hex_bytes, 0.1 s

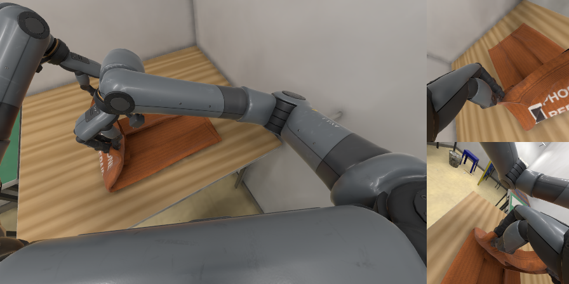R -278 390 209, -10 99 -4, -91 -11 -40, 0, tips 16 32 124, 24 48 124, 6 48 125, -13 47 121. L -371 393 404, -23 96 -14, -82 -27 -51, 0, tips 14 -42 122, 23 -45 123, 6 -51 125, -13 -47 121. Base. Camera 563, 0 86 50, 100 0 0

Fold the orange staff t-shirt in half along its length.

8037EA800800800800FFF8008008008008008008008008008008008008067F37FB800800800FE8800800800800800800800800800800800800800800800
